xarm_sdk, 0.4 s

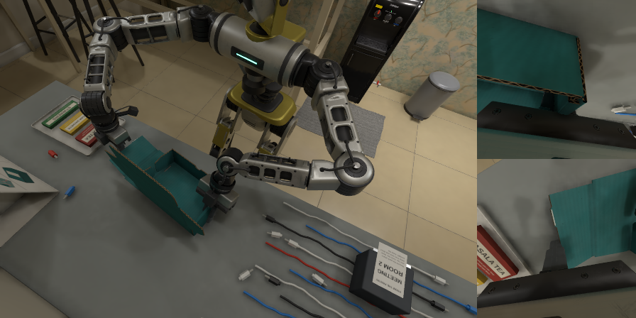R 481 -233 879, 0 1 -100, 3 100 1, 0. L 489 146 871, 48 -1 -88, 3 100 0, 10. Base. Camera 684 328 1579, -49 -26 -83, -57 82 8
right.set_servo_cartesian([480.5, -233.5, 879.4, 179.3, -0.1, 178.0])
right.set_gripper_position(0)
left.set_servo_cartesian([489.3, 146.4, 870.5, -180.0, 28.6, 178.5])
left.set_gripper_position(74)
base.move(0.0, 0.0, 0.0)

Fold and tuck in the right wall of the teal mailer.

right.set_servo_cartesian([484.2, -201.8, 928.5, 162.4, -0.1, 178.0])
right.set_gripper_position(232)
left.set_servo_cartesian([489.8, 147.5, 845.3, -180.0, 29.8, 178.5])
left.set_gripper_position(66)
